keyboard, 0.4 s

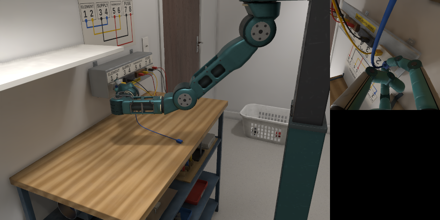R -227 397 1251, -41 -1 91, -91 0 -41, 20, tips 0 29 105, 12 7 148, -11 6 148. Base. Camera 603, -1 39 92, 100 4 0

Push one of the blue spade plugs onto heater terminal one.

> a2 w1 x15 thumb 0 0 -1
